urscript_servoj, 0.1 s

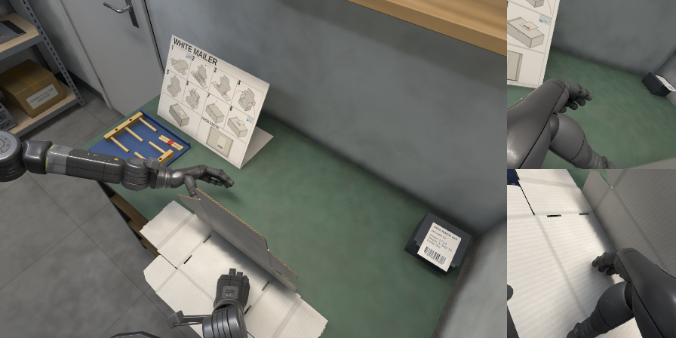R joints 65 60 -71 117 65 -57 23, 446 -184 20, -5 2 -100, 81 59 -3, 96, tips 15 -12 123, 21 106 124, 4 106 125, -13 107 122, -28 104 102. L joints 92 33 -108 84 34 -6 132, 628 5 110, 7 -88 -46, -100 -8 0, 96, tips 14 12 122, 21 -101 125, 4 -100 126, -12 -100 122, -27 -97 106. Torso joints 267. Base. Camera 332 -366 862, 46 38 -81, 64 -77 0
servoj([1.1390, 1.0464, -1.2355, 2.0474, 1.1304, -1.0007, 0.3947]) # right
rq_move(0) # right
set_thumb([0.015, -0.012, 0.123]) # right
set_index([0.021, 0.106, 0.124]) # right
set_middle([0.004, 0.106, 0.125]) # right
set_ring([-0.013, 0.107, 0.122]) # right
set_little([-0.028, 0.104, 0.102]) # right
servoj([1.6120, 0.5768, -1.8817, 1.4652, 0.5950, -0.1095, 2.2957]) # left
rq_move(0) # left
set_thumb([0.014, 0.012, 0.122]) # left
set_index([0.021, -0.101, 0.125]) # left
set_middle([0.004, -0.100, 0.126]) # left
set_ring([-0.012, -0.100, 0.122]) # left
set_little([-0.027, -0.097, 0.106]) # left
set_torso([0.267])
set_base([0.000, 0.000, 0.0000])

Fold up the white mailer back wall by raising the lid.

servoj([1.1371, 1.0356, -1.2452, 2.0294, 1.1398, -1.0165, 0.3914]) # right
set_middle([0.003, 0.103, 0.127]) # right
servoj([1.5395, 0.6222, -1.8066, 1.3827, 0.5837, -0.0906, 2.2834]) # left
set_thumb([0.015, 0.024, 0.116]) # left
set_index([0.021, -0.105, 0.124]) # left
set_middle([0.004, -0.106, 0.126]) # left
set_ring([-0.012, -0.107, 0.122]) # left
set_little([-0.028, -0.104, 0.102]) # left
set_base([0.000, 0.000, 0.0002])
